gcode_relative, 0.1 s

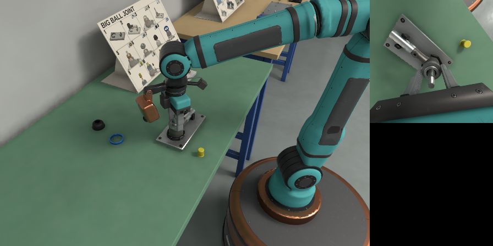R 437 287 891, 0 0 -100, -88 47 0, 46. Camera 12 867 1506, 42 -63 -65, -83 -56 1

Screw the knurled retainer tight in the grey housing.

G91 G1 X0.0 Y0.0 Z0.0 A0.0 B0.1 C-11.5 S40.2
